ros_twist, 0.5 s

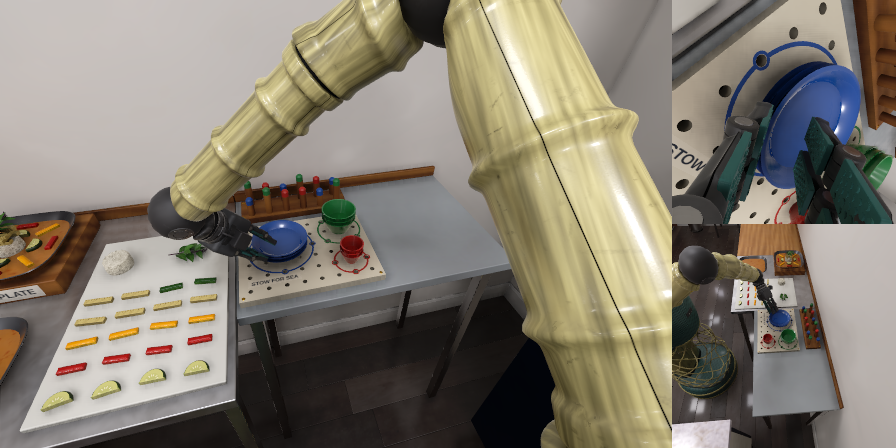R 672 130 58, 48 -40 -79, 60 -50 62, 30. Base. Head -4 39. Camera 136 -6 548, 77 -5 -63, -7 -100 0

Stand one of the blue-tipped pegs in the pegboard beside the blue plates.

twist: {linear: {x: -0.023, y: 0.027, z: 0.053}, angular: {x: 0.00, y: 0.00, z: 0.00}}
gripper: {position: 0.030}
cmd_vel: {linear: {x: 0.000, y: 0.000}, angular: {z: 0.000}}
head: {pan: 0.00, tilt: 0.00}
